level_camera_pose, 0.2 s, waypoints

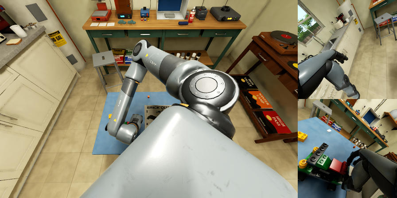R -82 643 209, 4 100 1, 19 -2 98, 14, tips 17 25 108, 26 66 109, 6 45 65, -13 42 57. L -602 306 -146, -1 100 1, 72 1 -69, 96, tips 17 13 122, 29 -106 123, 6 -107 125, -18 -107 121. Base. Head -46 58. Camera 719, 0 85 53, 100 0 0
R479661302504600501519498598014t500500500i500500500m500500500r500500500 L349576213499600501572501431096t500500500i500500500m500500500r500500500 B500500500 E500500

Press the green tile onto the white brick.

R479660302504600501519498598000t503510496i499489495m500500499 L350576213500600500573500431096 E501500
